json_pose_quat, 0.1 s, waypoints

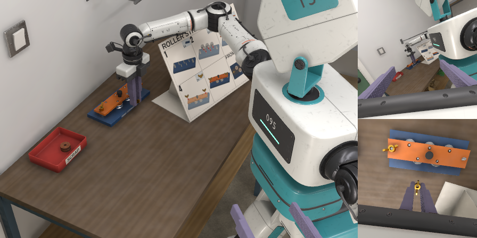R 351 -559 76, 0 0 -100, -80 -60 0, 16. L 287 243 339, -8 -99 -7, -97 9 -23, 128. Base. Camera 701 837 1157, -27 -73 -63, -94 34 0
{"right": {"position": [0.351, -0.559, 0.076], "rotation": [0.001, -0.894, 0.448, 0.002], "gripper": 0.016}, "left": {"position": [0.287, 0.243, 0.339], "rotation": [0.444, 0.432, -0.590, 0.518], "gripper": 0.128}, "base": [0.000, 0.000, 0.000]}

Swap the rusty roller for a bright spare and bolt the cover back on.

{"right": {"position": [0.326, -0.653, 0.075], "rotation": [0.001, -0.894, 0.448, 0.003], "gripper": 0.000}, "left": {"position": [0.288, 0.242, 0.339], "rotation": [0.445, 0.432, -0.591, 0.517]}, "base": [0.000, 0.000, 0.001]}
